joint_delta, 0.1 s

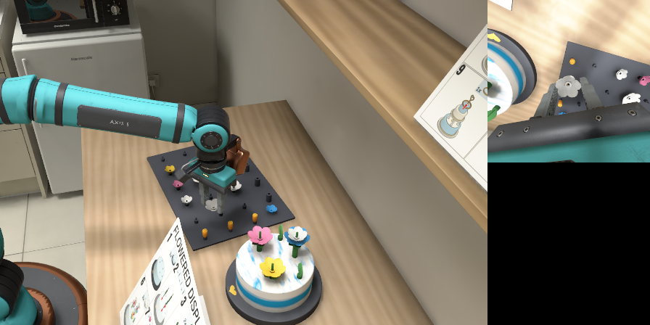R joints 1 2 100 0 77 -49, 678 -5 128, 0 1 -100, -75 67 1, 41. Camera 670 -948 982, 7 79 -61, 100 -8 1

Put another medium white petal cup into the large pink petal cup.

R541534430497533454498
